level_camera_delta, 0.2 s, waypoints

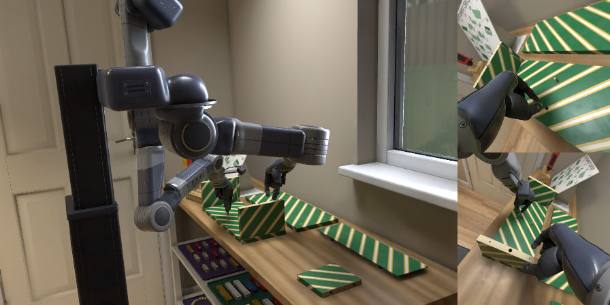R 120 420 1326, -20 97 -11, -35 3 94, 19, tips 15 23 124, 16 70 125, 6 43 74, -10 40 66, -22 39 60. L -34 508 1471, 0 100 -1, -28 -1 -96, 0, tips 16 -37 125, 16 -55 126, 6 -44 66, -10 -42 59, -22 -40 54. Base. Camera 1330, -1 20 98, 100 6 0

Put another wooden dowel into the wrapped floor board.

R500500500500500500501t500500500i500500500m500500499r500500500l500500500 L498502500501500499500t501495499i501506498m500500501r500500500l501499499 B500500500
